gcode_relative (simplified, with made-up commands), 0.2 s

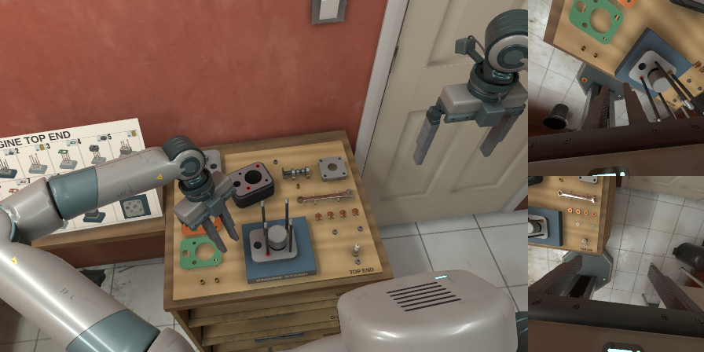R 454 -259 383, 0 0 -100, 0 -100 0, 128. L 429 219 183, -23 -20 -95, 66 -75 0, 28. Base. Camera -5 151 1017, 59 -4 -81, -12 -99 -4

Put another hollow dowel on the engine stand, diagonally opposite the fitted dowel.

T1 G91 G1 X0.1 Y0.3 Z0.0
T2 G91 G1 X-8.0 Y19.2 Z-39.5 A0.0 B0.1 C10.3 S28.1
